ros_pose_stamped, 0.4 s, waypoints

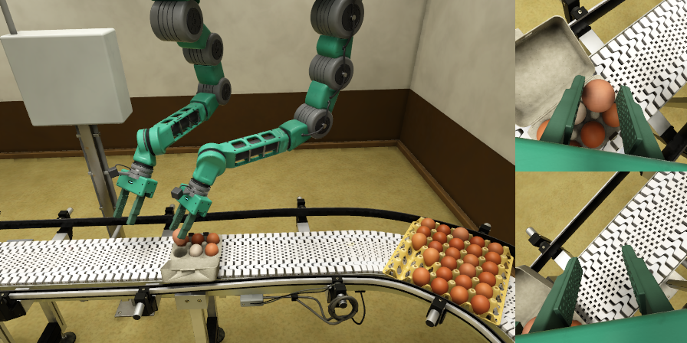R 302 -411 156, 50 -36 -79, -58 -81 1, 50. L 318 -261 110, 36 -47 -80, -79 -61 0, 39. Base. Camera 1115 -31 775, -86 1 -50, 3 100 -3
right_pose: {position: {x: 0.3021, y: -0.4112, z: 0.1561}, orientation: {x: 0.900, y: -0.287, z: 0.310, w: 0.104}}
right_gripper: {position: 0.0500}
left_pose: {position: {x: 0.3178, y: -0.2612, z: 0.1100}, orientation: {x: 0.851, y: -0.421, z: 0.281, w: 0.138}}
left_gripper: {position: 0.0394}
base: {forward: 0.0000, left: 0.0000, turn_left: 0.000}

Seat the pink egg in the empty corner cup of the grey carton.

right_pose: {position: {x: 0.3018, y: -0.4107, z: 0.1559}, orientation: {x: 0.900, y: -0.287, z: 0.310, w: 0.103}}
left_pose: {position: {x: 0.3172, y: -0.2652, z: 0.1086}, orientation: {x: 0.849, y: -0.427, z: 0.280, w: 0.139}}
left_gripper: {position: 0.0356}
